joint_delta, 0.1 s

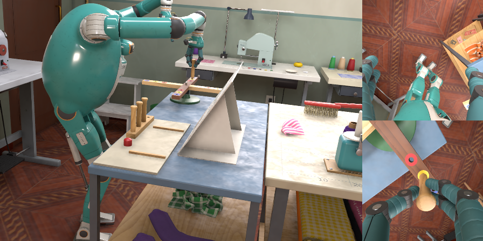R joints 107 23 -67 70 -88 96 119, 506 60 978, -3 2 -100, -65 76 3, 7, tips 0 -12 145, 12 12 146, -12 13 146. L joints 66 90 -17 122 -69 112 1, 353 328 1076, 0 1 -100, 59 -81 -1, 126, tips 0 75 145, 12 -74 147, -12 -74 147. Torso joints 450. Base. Camera 280 -1950 1325, 9 95 -31, 100 -7 7

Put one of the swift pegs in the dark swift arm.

R494500497505496493502493t500511496i500491497m500491497 B500500500
